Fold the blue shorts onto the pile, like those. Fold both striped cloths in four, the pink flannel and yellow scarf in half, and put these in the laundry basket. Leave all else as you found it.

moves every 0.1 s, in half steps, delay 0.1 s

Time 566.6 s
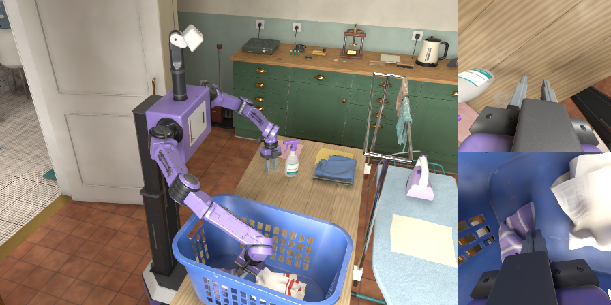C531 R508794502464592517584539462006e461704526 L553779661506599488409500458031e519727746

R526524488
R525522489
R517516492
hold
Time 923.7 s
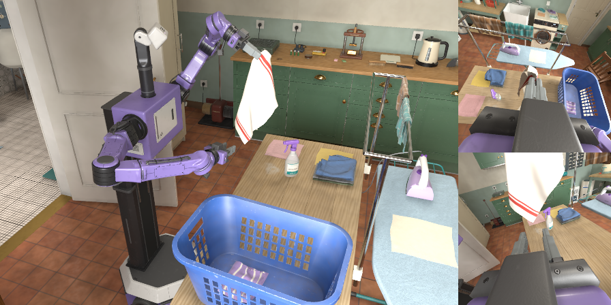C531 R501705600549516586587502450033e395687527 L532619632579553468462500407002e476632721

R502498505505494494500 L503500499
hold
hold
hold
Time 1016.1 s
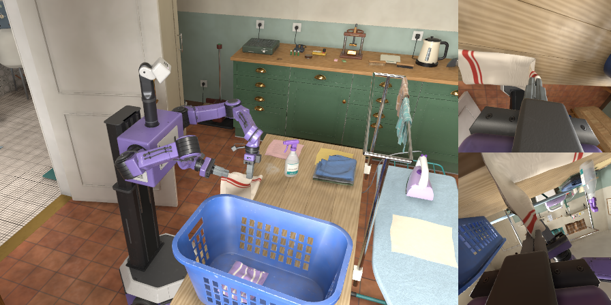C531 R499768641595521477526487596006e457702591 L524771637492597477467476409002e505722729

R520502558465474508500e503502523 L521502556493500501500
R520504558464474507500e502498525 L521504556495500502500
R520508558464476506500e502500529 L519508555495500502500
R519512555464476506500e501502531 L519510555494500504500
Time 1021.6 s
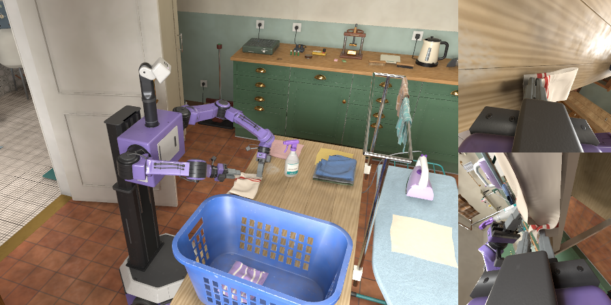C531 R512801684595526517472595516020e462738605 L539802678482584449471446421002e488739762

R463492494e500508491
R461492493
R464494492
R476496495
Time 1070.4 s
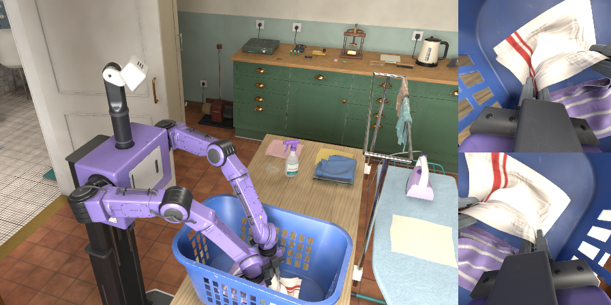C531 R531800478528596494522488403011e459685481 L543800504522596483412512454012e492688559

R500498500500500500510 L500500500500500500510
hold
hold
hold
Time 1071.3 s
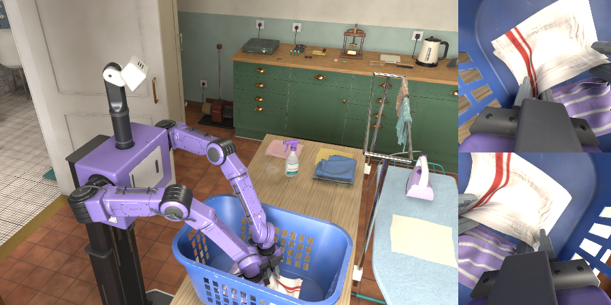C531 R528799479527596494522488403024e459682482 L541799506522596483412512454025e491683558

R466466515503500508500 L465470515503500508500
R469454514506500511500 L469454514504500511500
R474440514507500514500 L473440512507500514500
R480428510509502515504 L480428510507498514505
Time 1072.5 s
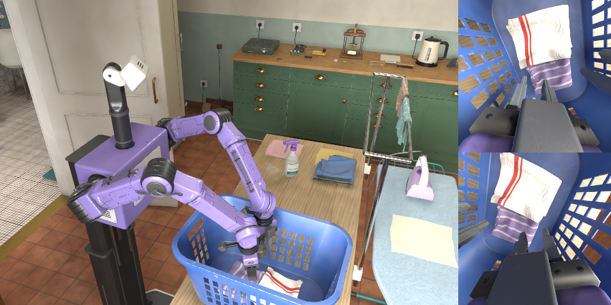C531 R519763483510599504505504400032e448654476 L531763511504599489421496438033e488656569

R500464500 L499464502500492504500
hold
hold
R501500498
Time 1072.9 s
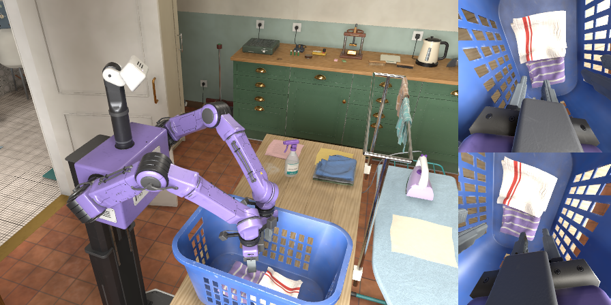C531 R518756483508600506499506400032e447652476 L531756511501599490425494435033e487654571

hold
R492484503500496500500e491490491 L494484504500504500500
R479458508498488499500 L482458510502510501500
R468432512498482499500 L470432517503518499500e481452535
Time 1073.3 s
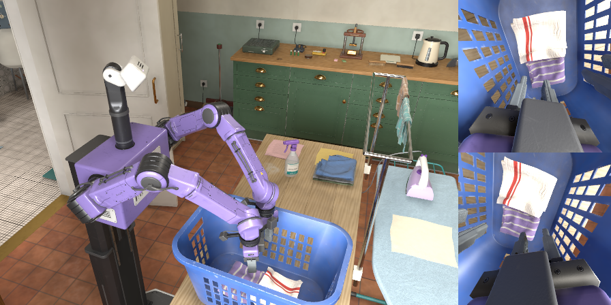C531 R518755483508600506501506400032e445649475 L531755511501599490424494436033e486652572

R458418516497478501500 L461418522503522499500
R452412518497474501497 L455412526501526498497
R447412520497472501500 L452412528503528499500
R442418520497468503500 L447418533504532500497
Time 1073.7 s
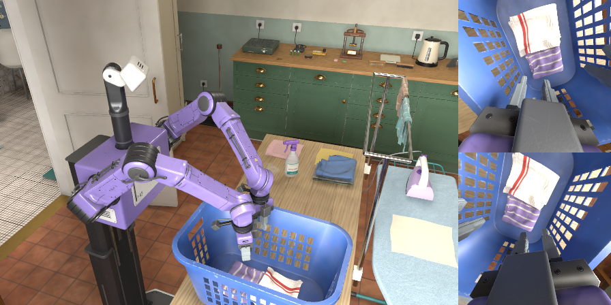C531 R510740486508600505516504401029e434638474 L524740515501600491415496447030e481640581

R438424520496462505500 L442424535505536498500
R433432522496458505496 L439430538505538498497
R430436523496458505500 L437434541507538499500
R430442523496458505500 L437442541506538501500
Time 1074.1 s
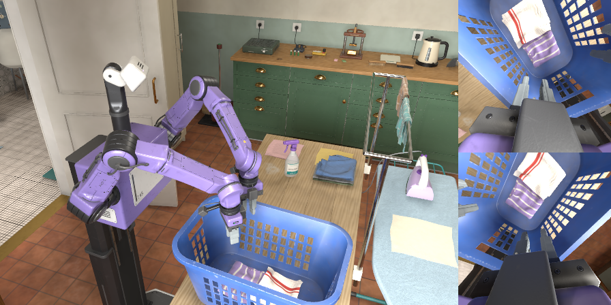C531 R500727489505600504536502407025e425631473 L514727521501600493406498465025e475633588

R434448520496458505500 L441450543506536501500
R439460518496462505496 L445460538506534501496
R444470516496466505500 L450470536507530499500
R449480514497470505500e466494478 L454478534506526501500
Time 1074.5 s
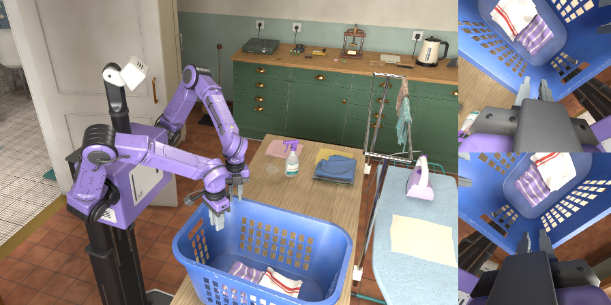C531 R486717493502600502561500421021e411625471 L502717529500600497401500490021e467627601

R454486514497472505500e474500466 L457486531504524500500e491494540
R465492510498478504500e483504466 L468492523504518500500e501500536
Re491504481 L483498512
R495500502 L496500505502504501500
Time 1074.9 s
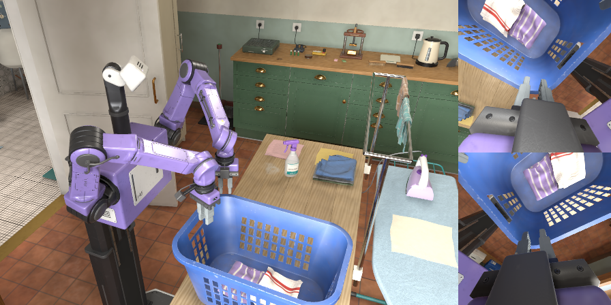C531 R479714495500600500572500431021e408625466 L495714534501600499400501503021e466626606

hold
R500500500500500500500
hold
hold
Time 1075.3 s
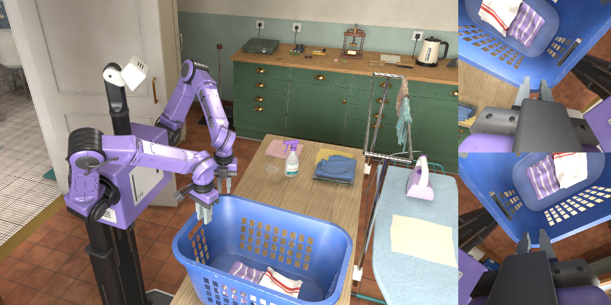C531 R478714495500600500574500432021e407626466 L495714535500600500400500505021e466626607

B500500498
B500500493
B499500486
B498500478
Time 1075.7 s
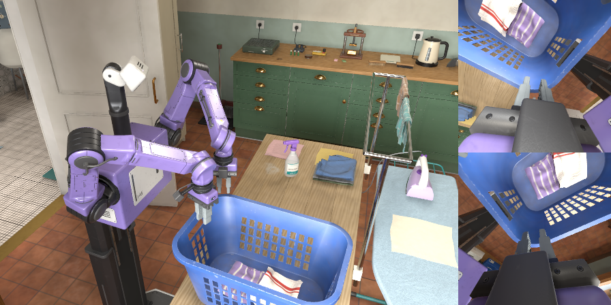C531 R478714495500600500573500432021e407626465 L494714534500600500400500506021e467626606

B498500470
L496498498 B497500463
B497500457
B496500451
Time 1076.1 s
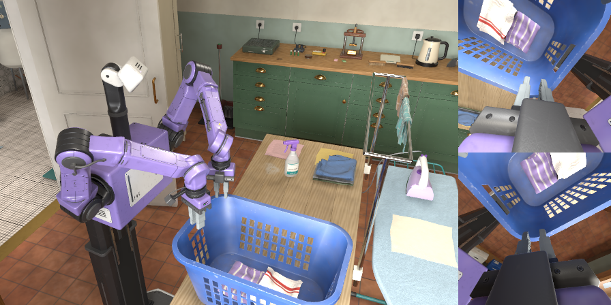C531 R471714487500600500566500425021e395626465 L491714525500600500401500516021e471626598

B496500445
R498498499 L499500497 B495500439
B495500434
B495500430
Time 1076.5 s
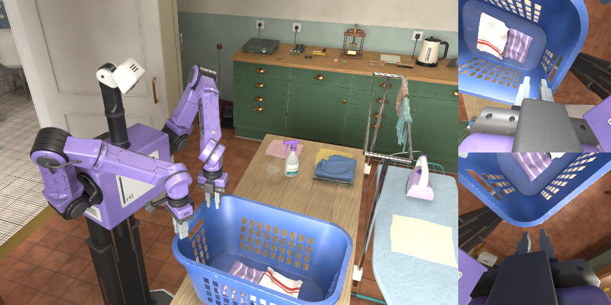C531 R459714478500600500554500416021e382626466 L484714511500600500405500530021e475626588

R498500499 B495500426
B494500423
B494500420
B494501418
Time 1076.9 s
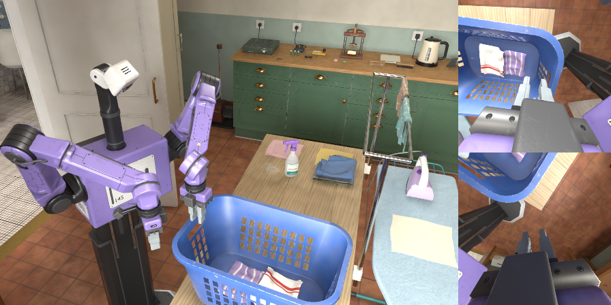C531 R435714465500600500531500405021e356626475 L469714491500600500415500553021e479626566

B494501416
B493501415
B494501416
B494501417
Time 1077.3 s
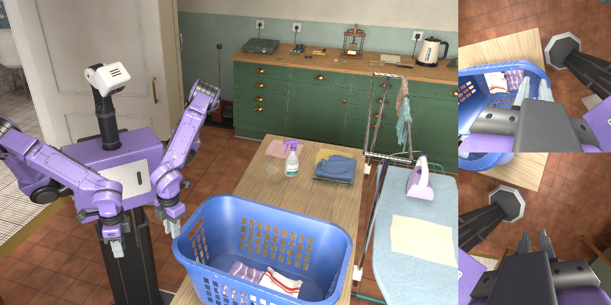C531 R413714459500600500510500400021e340626484 L451714478500600500429500570021e478626550

B494501418
R500500500 B494501420
B494500423
B494500427
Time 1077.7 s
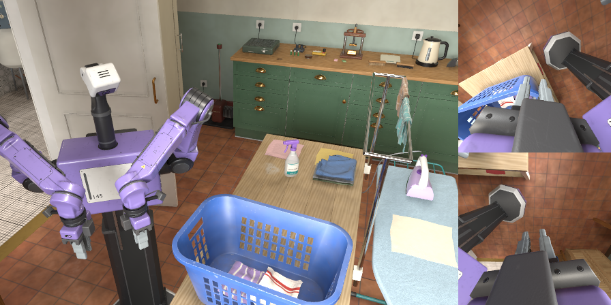C531 R384714459500600500482500402021e319626506 L426714466500600500451500587021e471626527

B495500430
B495500435
R502500501 B496500440
B496500446
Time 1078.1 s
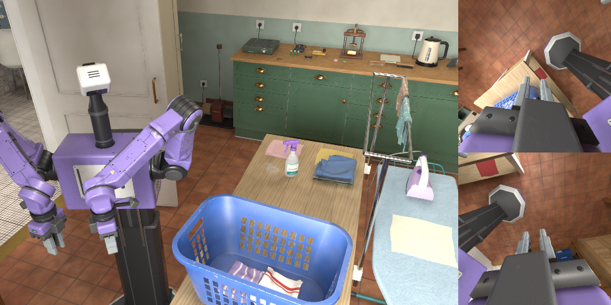C531 R363714465500600500462500407021e309626523 L405714463500600500470500595021e462626513

B496500451
L502500501 B497500458
B498500465
R503500499 L503500499 B498500472
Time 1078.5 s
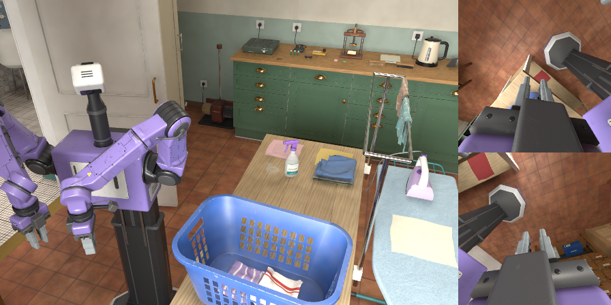C531 R349714471500600500450500414021e305626535 L391714463500600500483500599021e455626505

B498500479
L503500499 B499500486
B499500494
B498500499
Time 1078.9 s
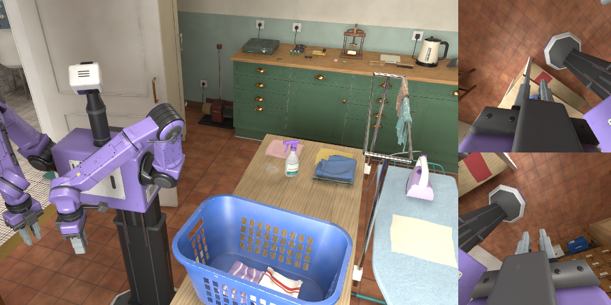C531 R344714474500600500445500417021e304626539 L386714464500600500489500599021e452626503

B494500500
B488500500
B482500500
B477500500
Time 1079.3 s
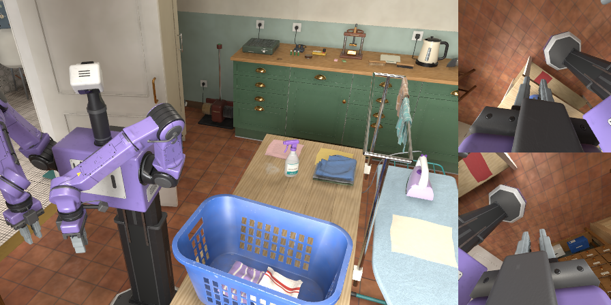C531 R345715476500600501445501417021e305626543 L386714466500600500489500599021e454626507

B472500500
R501498503 B467500500
B463500500
B458500500
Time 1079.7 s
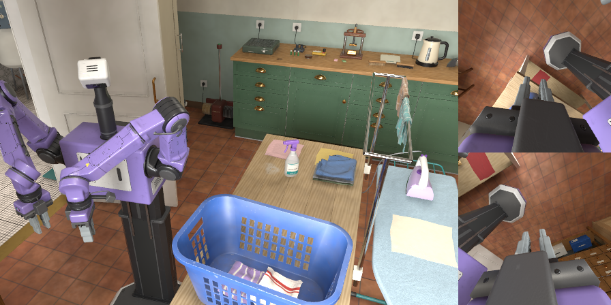C531 R348714489500600500445500417021e308626557 L390714479500600500489500599021e457626521

B453500500
B449500500
R502498505 L502498505 B446500500
B442500500
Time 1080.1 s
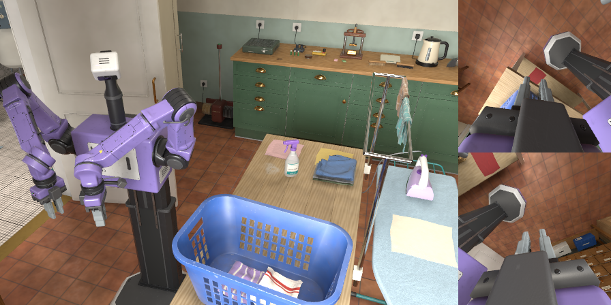C531 R353714509500600500445500417021e313626578 L394714500500600500489500599021e462626542

B438500500
B435500499
B433500499
B431500500
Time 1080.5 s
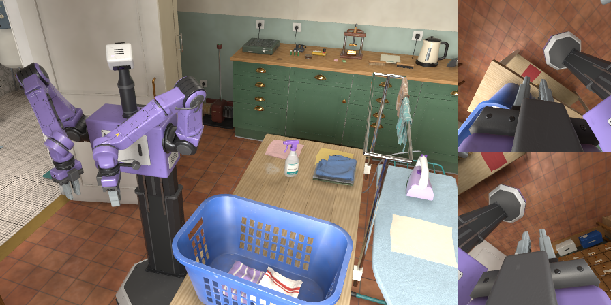C531 R359714536500600500445500417021e320626605 L401714526500600500489500599021e468626569

B429500500
B428500500
B426500500
B425500500
